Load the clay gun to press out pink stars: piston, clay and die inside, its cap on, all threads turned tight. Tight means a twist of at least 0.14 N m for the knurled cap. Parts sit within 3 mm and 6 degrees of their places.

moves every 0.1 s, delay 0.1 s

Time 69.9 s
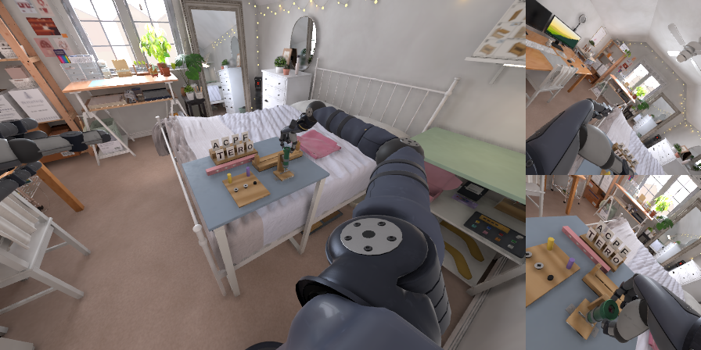C539 R524608425500600500433500574020t515522624i515570625m506544574r490540566l479539560e578563338 L434527298526511596596497474096t515512623i521394624m504394625r487393622l472396602e381565232

Rt500504499i500496499
Rt500510498i501491498m500500498r500500497l500501498
R501500499499505500500t501514497i502488496m500500497l500500497
R501500499499520500500t500509498i501493498m500500497r500500497
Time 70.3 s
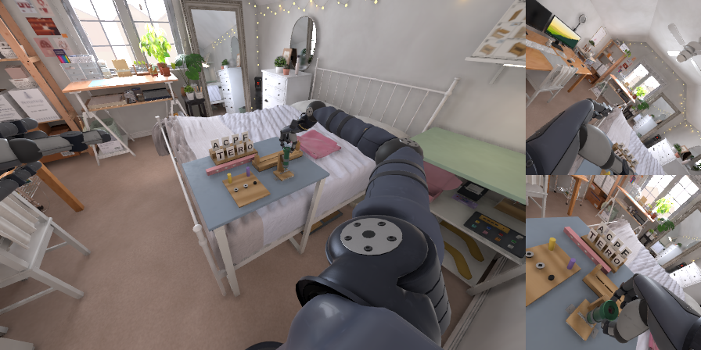C539 R524608425500600500433500575019t516522624i515568625m506544573r490540565l479539558e578563339 L434527298526511596596497474096t515512623i521394624m504394625r487393622l472396602e381565232

R501500499500534500500t500507499m500500497r500500497l501500497
R500499499500540500500t501506499i500494499m500500497r500500497
R500500500500543500500i500492498m500500497r500500497l500501498
R500500500501541500500t502507499i501490498m500500497r500500497l500500498e489503509
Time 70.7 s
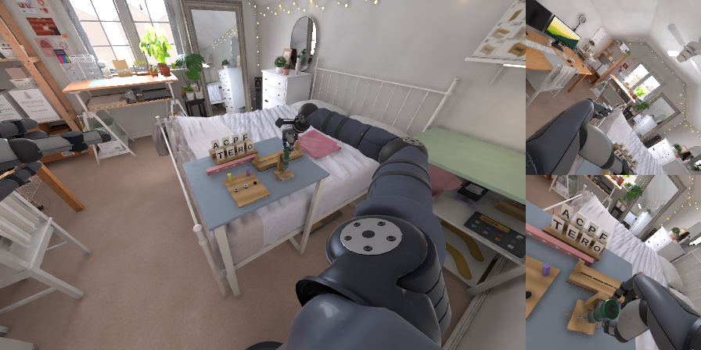C539 R524608425500600499477501597018t515524624i515570625m506544569r490540561l479539555e580562338 L434527298526511596596497474096t515512623i521394624m504394625r487393622l472396602e381565232

R500499500501525500500t501509499i501489498m500500497l500500498
R500499500500509500500t502511498i502488497m500500497r500501497l500501498
Rt501507499i500493499m500500497
Ri500494499m500501498
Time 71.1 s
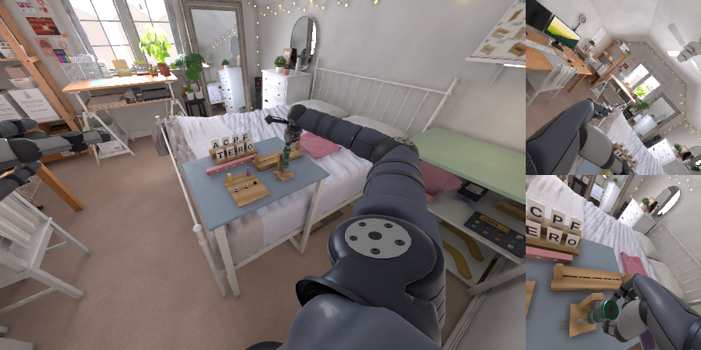C539 R524608425500600500508500600018t515523624i516568625m506544565r490541558l479540552e577563340 L434527298526511596596497474096t515512623i521394624m504394625r487393622l472396602e382565232

Rt501506499r499502499l500501499
Rl500501500
R500500500500503500500
R501500500500516500500
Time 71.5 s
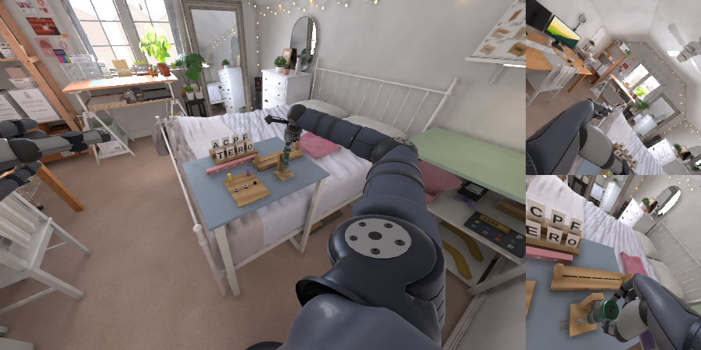C539 R524608425500600500509500600019t515523624i515569625m506545564r490542557l478542552e576563340 L434527298526511596596497474096t515512623i521394624m504394625r487393622l472396602e382565232

R500500499500530500500
R499500499500536500500t501507499
R499500500500536499500t501508498i501492498
R500500500499536499500t502510498i501490498l500500499
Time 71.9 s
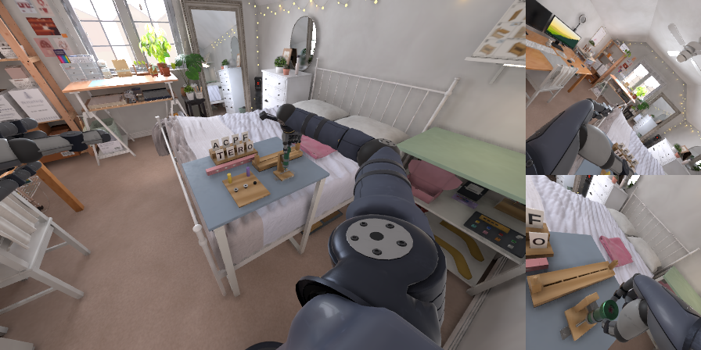C539 R524608425499600500550500587019t515523624i515568625m506545564r490543557l478542552e570566344 L434527298526511596596497474096t515512623i521394624m504394625r487393622l472396602e381565232

R500500499500533500500t503511498i502489498
R499499499500519500500t503513497i502488497m500500499
R499499500500506499500t503515497i502487496
Ri502485496
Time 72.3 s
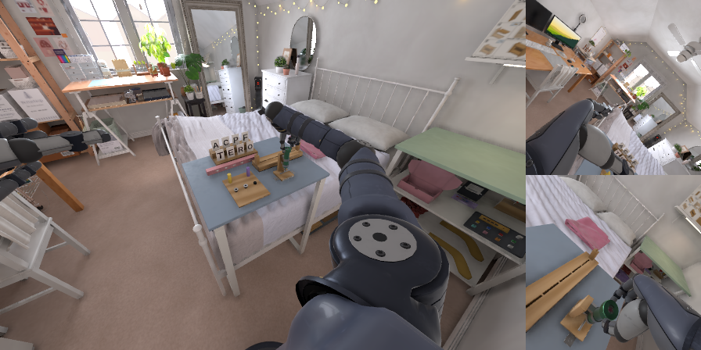C539 R524608425500600500578500562018t515523624i515568625m506545563r490543556l478542551e559569348 L434527298526511596596497474096t515512623i521394624m504394625r487393622l472396602e382565232

R500499500500500500500t502510498i501491498r500501499
Rt502506499i500495499
Rm500500501r500500501
Rl501500501
hold
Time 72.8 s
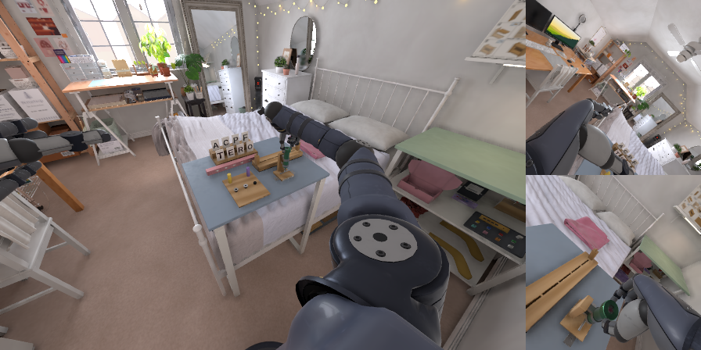C539 R524608425500600500578500562019t515523624i515568625m506545563r490543556l478542551e558570349 L434527298526511596596497474096t515512623i521394624m504394625r487393622l472396602e381565232

R500500500500514500500
R500500500500535500500
R499500500500544500500t502508499i501494499
R498500500500541500500t502510498i501493498r500500499e450492510
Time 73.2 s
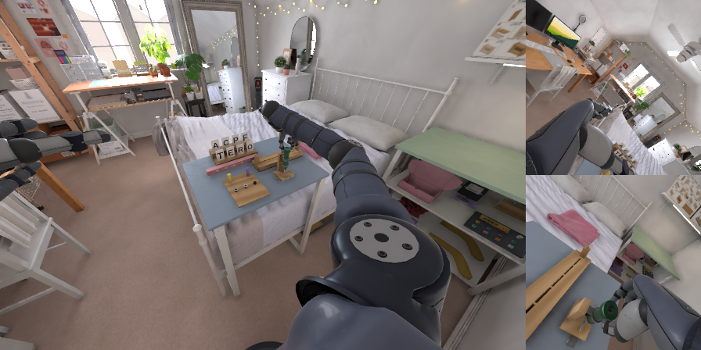C539 R524608425499600500591500541019t515522624i515568625m506545564r490543557l479542552e550570351 L434527298526511596596497474096t515512623i521394624m504394625r487393622l472396602e381565232

R499500499499536500500t503511498i501491498l500500499
R500499498500527499500t504513497i502487496m500500499e461486503
R500499498500513499500t505514497i502486496r500500499
Rt505515497i501485496
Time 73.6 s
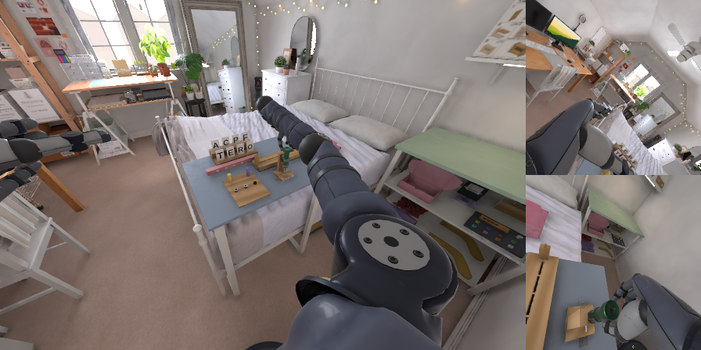C539 R524608425500600500600500490018t513523624i516569625m506545563r490543557l478542551e531566353 L434527298526511596596497474096t515512623i521394624m504394625r487393622l472396602e381565232

hold
hold
Rt506515496
hold
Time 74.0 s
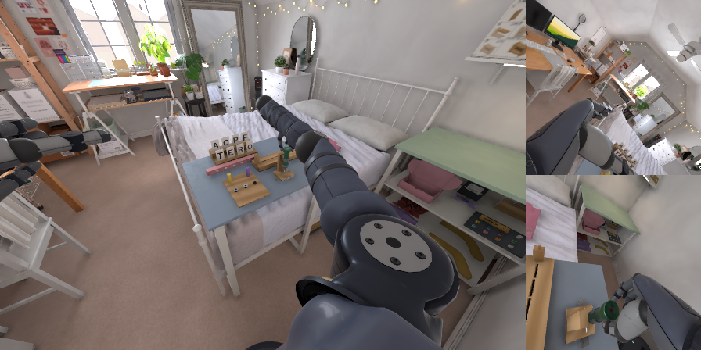C539 R524608425500600500599500488018t513523624i516568625m506545563r490543556l478542551e529565353 L434527298526511596596497474096t515512623i521394624m504394625r487393622l472396602e381565232

R500499499500501500500t503508499i500493499
Rt500500501i500499500
Rt500498500i500501500
Rt500497500i500502500
R499500499i500502500
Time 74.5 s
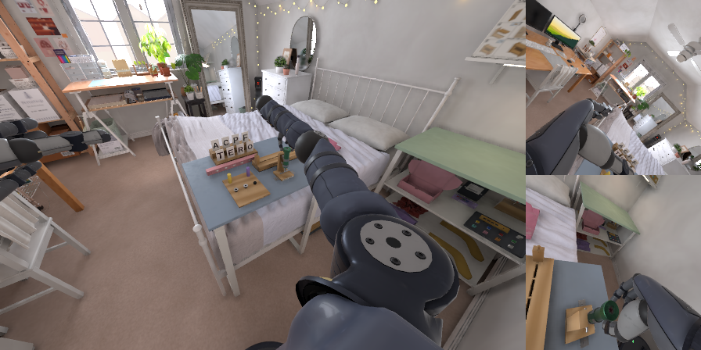C539 R524608425500600500599500487020t513521625i516569625m506545563r490543556l478542551e529565354 L434527298526511596596497474096t515512623i521394624m504394625r487393622l472396602e381565232

hold
hold
hold
R500500500500492500500t501497500i500503500m500499503r500499502l500499502
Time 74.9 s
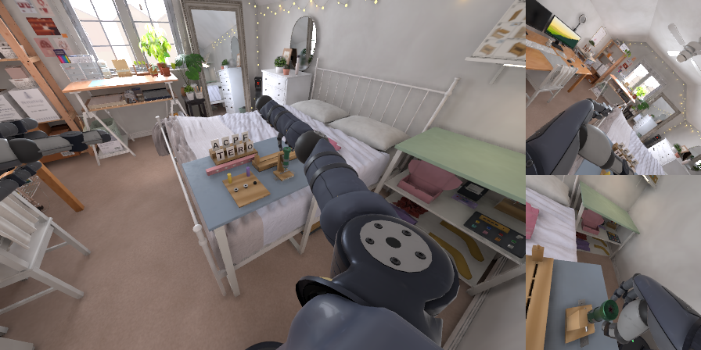C539 R524608425500600500599500487023t513520624i516572626m506545563r490543556l478542551e529565354 L434527298526511596596497474096t515512623i521394624m504394625r487393622l472396602e381565232

R500500500500478500500i500504500m500499507r500497504l500499503
R501500500500469500500t502498500m500499508r500498506l501497504
R502499500500462500500m500500506r500499504l501499505e549502493
R501499500500456501500m500500505
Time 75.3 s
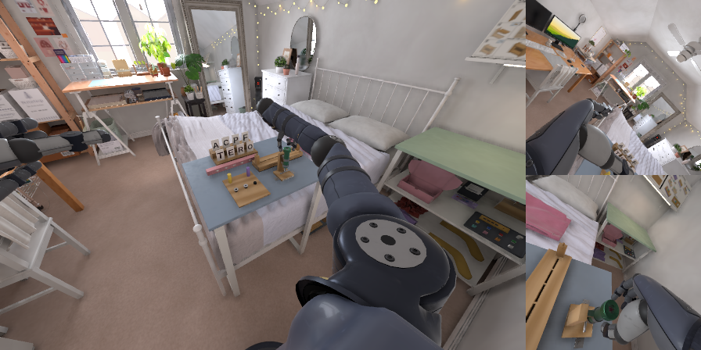C539 R524608425500600500598500522027t514517624i516575626m506543570r490540561l478539555e541568353 L434527298526511596596497474096t515512623i521394624m504394625r487393622l472396602e381565232

R500500499500453501500r500500502l500500503
R499500500500452500500r500500502
R500499501500451500500i499501500r500500502l500500502
R500499500500451501500t500502500i499498500r500500503
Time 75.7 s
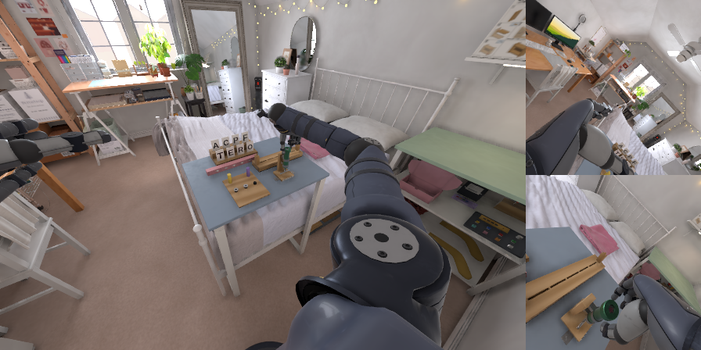C539 R524608425501600500559500580027t515517624i515576626m506543574r490540564l478539558e562567347 L434527298526511596596497474096t515512623i521394624m504394625r487393622l472396602e381565232

R500499500500452501500t500505500i500495500r500500502
R500499501500452501500t500505500i500494500
R500498501500466501500t500505500i500494500
R501499501501486501500t500504500i500494500
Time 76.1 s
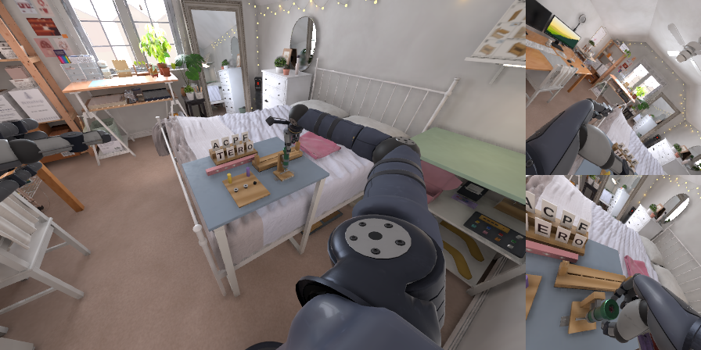C539 R524608425501600500493501600021t515521624i515571626m506543574r490540566l478539560e577563340 L434527298526511596596497474096t515512623i521394624m504394625r487393622l472396602e381565232

R500500501t500504500i500499500
Rt500501499i500496499
Rt500508498i501491498m500500499r500500499l501500499
R500500500500501501500t501513497i502485496m500500497r500500497l501500497
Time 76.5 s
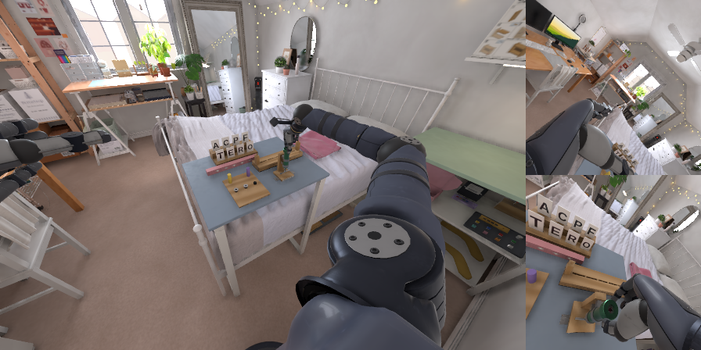C539 R524608425501600500487500599019t515523624i515570626m506543574r490540566l478539559e579562338 L434527298526511596596497474096t515512623i521394624m504394625r487393622l472396602e381565232

R500500500499516501500t501516496i502483495
R500500500499538500500m500500497r500500497l501500497
R500500499500551499500t503516497i502484496m500500497r500500497l500500498e471508518
R500499499500554499500t507516497m500500497l500500498
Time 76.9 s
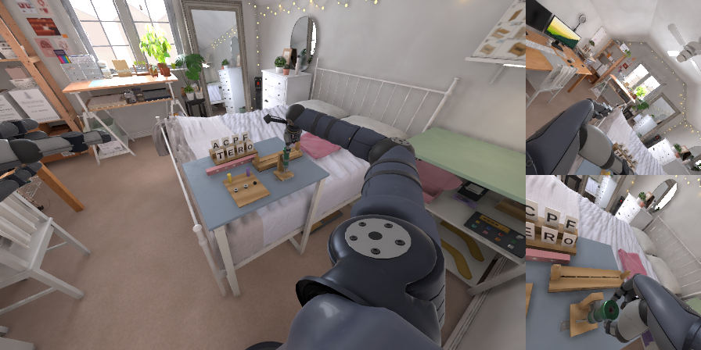C539 R524608425499600499523501597017t510524624i515568625m507543570r490540562l479539556e575564341 L434527298526511596596497474096t515512623i521394624m504394625r487393622l472396602e381565232

R499498499501539500500t510515497m500500497r500500497l500500498
R497499500500517500500
R497499500500504500500t513515497i502487496m500500497r500501497l500501498
R495499501
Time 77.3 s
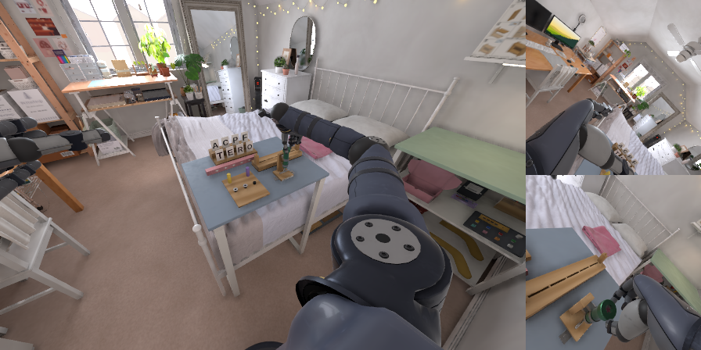C539 R525608425500600500564500577014t508525623i515566625m507543567r490540559l479540554e564566346 L434526298526511596596497474096t515512623i521394624m504394625r487393622l472396602e381565232

Rt512515497m500500497l500501498
Rt513514497i501488497m500501498r500501498
R498500500500500500500 B500500500
hold
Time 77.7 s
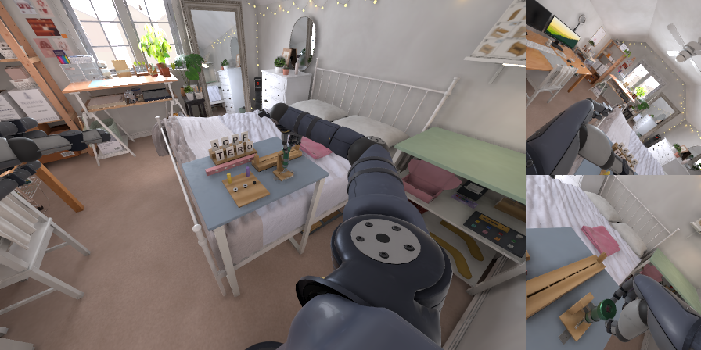C539 R525608425500600500564500577014t509526624i515566625m507544564r490541557l478541552e564566347 L434526298526511596596497474096t515512623i521394624m504394625r487393622l472396602e381565232

Rt513514497m500501499r499502499l500501499
R497500502
hold
Rt506507499i501494499
Rt499500500i500501500r501499500l500499501
Rt500499500i500502500
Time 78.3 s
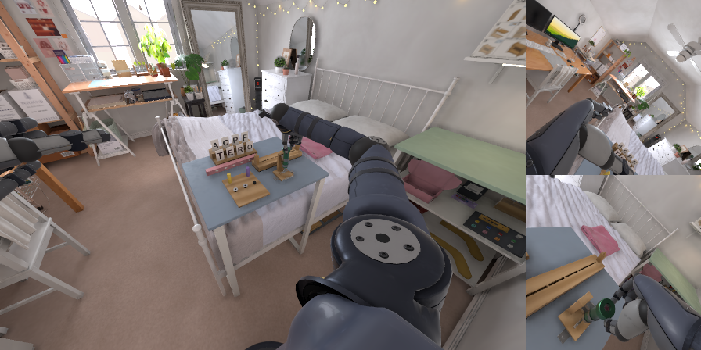C539 R525608424500600500564500577015t511525624i515565625m507545562r490543556l478542551e565566346 L434526298526511596596497474096t515512623i521394624m504394625r487393622l472396602e381565232

Rt501497500i500503500r500499500
Rt502496500i500503500 L499500500
Rt503495500i500505500m500499503r500499502l501500501
Rt503496500i500506500m500499506r500499503l501500503
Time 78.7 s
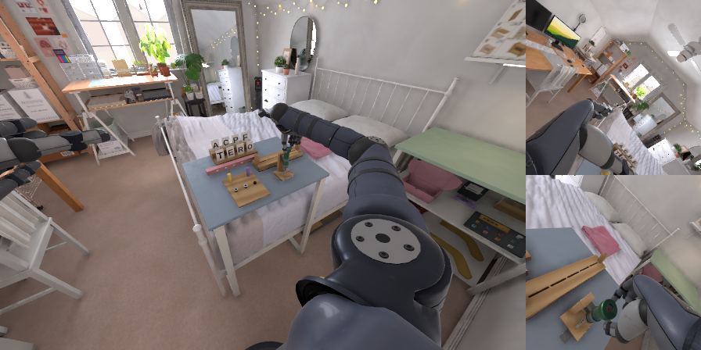C539 R525608424500600500564500577021t511521624i515570625m507545563r490542556l478541551e565566346 L434527298526511596596497474096t515512623i521394624m504394625r487393622l472396602e382565232

Rt503499500i500504500r500499507l501499503
Rm500500506l501497504
R500500500m500500506r500499504l500499505
R499493500t501491500i500508500m500499505r500500502
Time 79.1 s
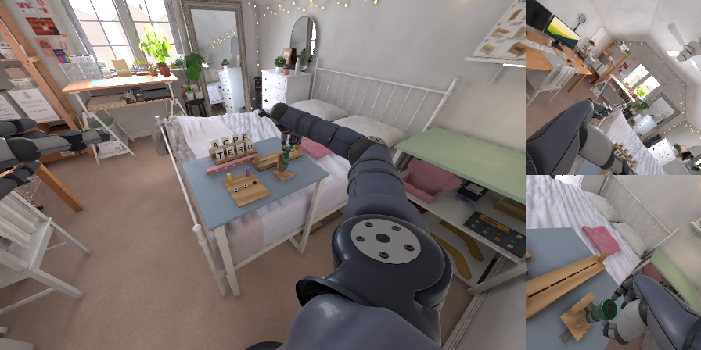C539 R525608424500600500564500577025t514519624i515575625m507544570r490540563l479539556e565566346 L434527298526511596596497474096t515512623i521394624m504394625r487393622l472396602e381565232

R497479499500499500500t501490500i500510500r500500502
R497472493502499503500i500508500r500500502
R500475483505498507500l501500501
R504480475508498510500r500500501
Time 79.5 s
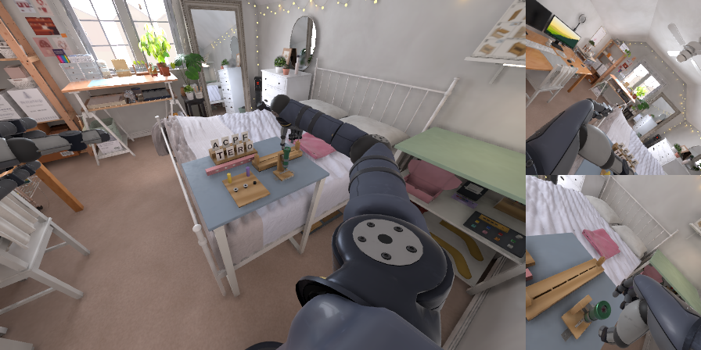C539 R524600422497600502563500578038t515510624i515584625m507543574r490540565l478539559e566564346 L434527298526511596596497474096t515512623i521394624m504394625r487393622l472396602e382565232

R505485471509498511500
R503489473507498510500
R501493480505499508500
R500497489503499505500
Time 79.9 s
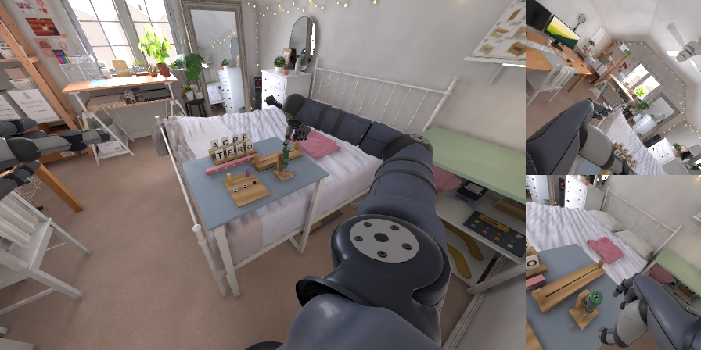C539 R524593412482597514561500579039t515509624i515584625m507543574r490540566l479539560e580560337 L434526298526511596596497474096t515512623i521394624m504394625r487393622l472396602e381565232

R500500496
hold
hold
hold
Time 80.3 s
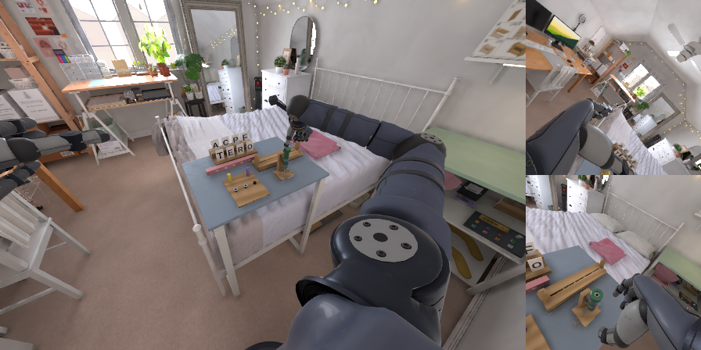C539 R525593410479597516560500580039t515509624i515584625m507543574r490540566l479539560e584558334 L434527298526511596596497474096t515512623i521394624m504394625r487393622l472396602e381565232

hold
hold
hold
hold
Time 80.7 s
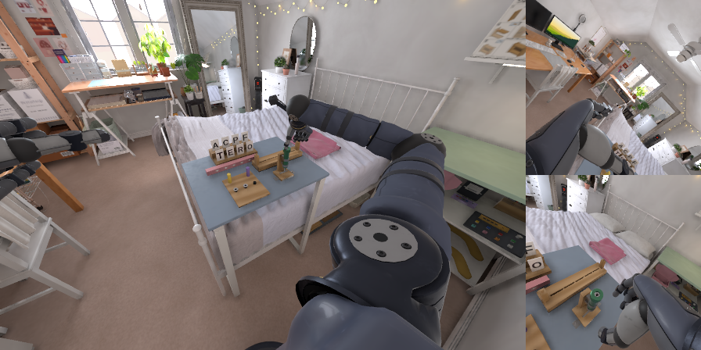C539 R525593410479597516560500580039t515509624i515584625m507543574r490540566l479539560e584558334 L434527298526511596596497474096t515512623i521394624m504394625r487393622l472396602e381565232

hold
hold
hold
hold
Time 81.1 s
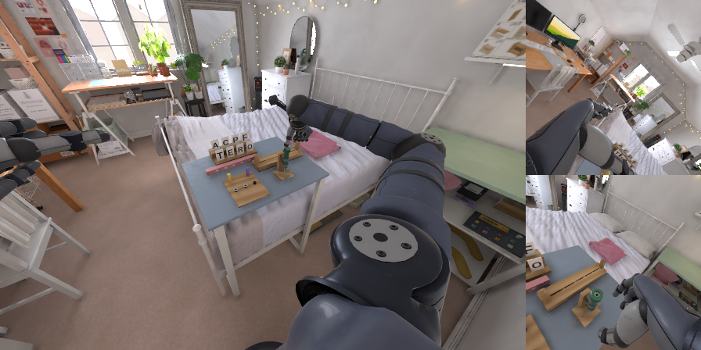C539 R525593410479597515560500580039t515509624i515584625m507543574r490540566l479539560e584558334 L434527298526511596596497474096t515512623i521394624m504394625r487393622l472396602e381565232

done
